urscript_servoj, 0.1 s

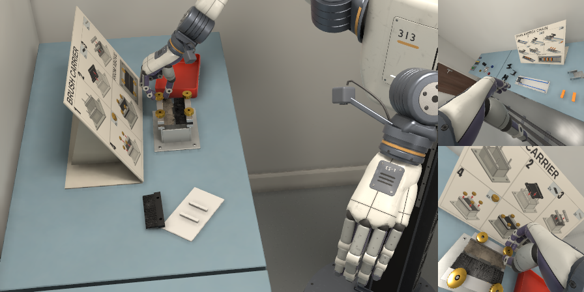R joints 74 134 -118 117 31 -30 80, 154 -648 958, 0 0 -100, 56 -83 0, 18, tips 16 30 125, 24 63 126, 6 62 126, -10 40 60, -21 39 55. L joints 95 22 -66 87 60 -97 56, 629 68 1285, 0 0 -100, -100 0 0, 96, tips 15 12 123, 21 -106 124, 4 -106 125, -13 -107 122, -28 -104 102. Torso joints 807. Camera 1237 217 1998, -63 -40 -66, -52 85 -1
servoj([1.2927, 2.3352, -2.0511, 2.0454, 0.5416, -0.5197, 1.3895]) # right
rq_move(208) # right
set_thumb([0.016, 0.030, 0.125]) # right
set_index([0.024, 0.063, 0.126]) # right
set_middle([0.006, 0.062, 0.126]) # right
set_ring([-0.010, 0.040, 0.060]) # right
set_little([-0.021, 0.039, 0.055]) # right
servoj([1.6501, 0.3922, -1.1576, 1.5162, 1.0385, -1.6957, 0.9810]) # left
rq_move(0) # left
set_thumb([0.015, 0.012, 0.123]) # left
set_index([0.021, -0.106, 0.124]) # left
set_middle([0.004, -0.106, 0.125]) # left
set_ring([-0.013, -0.107, 0.122]) # left
set_little([-0.028, -0.104, 0.102]) # left
set_torso([0.807])

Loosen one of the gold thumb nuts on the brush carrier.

servoj([1.0175, 2.2604, -2.0030, 1.9104, 0.5576, -0.0147, 1.1512]) # right
rq_move(248) # right
set_thumb([0.016, 0.042, 0.121]) # right
set_index([0.023, 0.057, 0.124]) # right
set_middle([0.006, 0.056, 0.123]) # right
set_ring([-0.010, 0.041, 0.058]) # right
set_little([-0.021, 0.040, 0.053]) # right
servoj([1.6495, 0.3915, -1.1581, 1.5123, 1.0382, -1.6937, 0.9785]) # left
